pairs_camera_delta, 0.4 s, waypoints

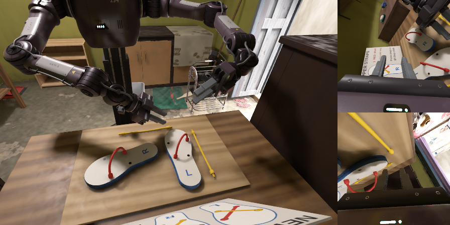R -23 21 670, 77 39 50, 8 -83 55, 28. L 87 -49 505, -80 55 -24, 1 42 91, 36. Camera 511, 3 -79 -61

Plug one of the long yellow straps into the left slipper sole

R: position x=+13 y=+16 z=+32 rotation rx=-18.1 ry=-10.8 rz=-15.7 | L: position x=+14 y=-14 z=-2 rotation rx=-13.2 ry=+0.9 rz=+1.1
